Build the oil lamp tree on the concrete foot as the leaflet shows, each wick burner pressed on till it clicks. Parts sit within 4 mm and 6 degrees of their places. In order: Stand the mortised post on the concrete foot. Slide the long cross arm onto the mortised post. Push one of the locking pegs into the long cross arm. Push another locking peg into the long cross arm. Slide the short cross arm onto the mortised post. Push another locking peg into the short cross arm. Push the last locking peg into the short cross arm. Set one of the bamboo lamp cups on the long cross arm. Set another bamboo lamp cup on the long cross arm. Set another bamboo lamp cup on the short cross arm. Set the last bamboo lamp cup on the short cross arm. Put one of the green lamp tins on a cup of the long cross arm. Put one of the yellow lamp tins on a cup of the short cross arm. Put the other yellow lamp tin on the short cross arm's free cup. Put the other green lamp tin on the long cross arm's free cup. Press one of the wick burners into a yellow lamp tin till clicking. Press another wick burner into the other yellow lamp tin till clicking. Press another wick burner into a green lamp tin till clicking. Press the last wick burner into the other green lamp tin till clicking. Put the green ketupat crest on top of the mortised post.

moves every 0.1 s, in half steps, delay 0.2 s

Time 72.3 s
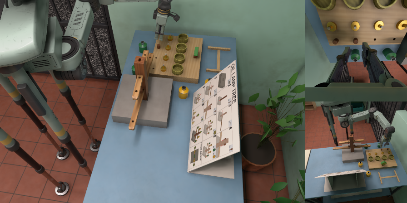C555 R506723518486599502481499402033e424663510

hold
R500502500
hold
hold
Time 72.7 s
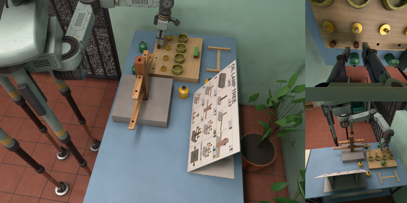C555 R506730518486599502485500401033e425666511

hold
R501514498498502499500
R501528498
R500542500
R502546501
R500538500
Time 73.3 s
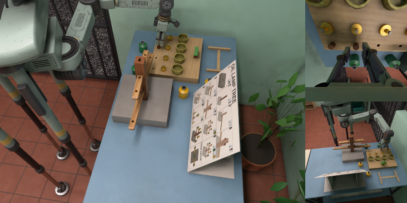C555 R506733517486599502485499401033e425668511

R500522500
R500510500501500498500
hold
hold
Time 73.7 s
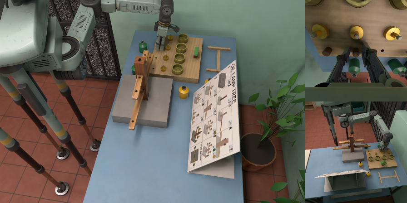C555 R507740518486599502485499401033e425671512

R500500500500500500483
hold
hold
hold
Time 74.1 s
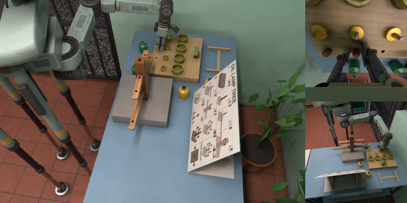C555 R507741518487599502485500401032e425672512

hold
hold
hold
R500500500500500500497
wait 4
R500486500
R500468500
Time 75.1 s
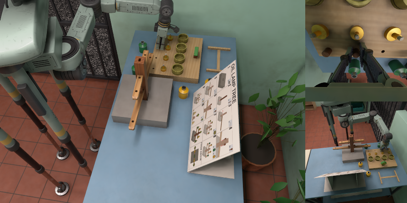C555 R507741518487599502485500401019e425672512

R500454500500498500500
R499448497500494500500
R500448484500482500500
R501448470500470500500
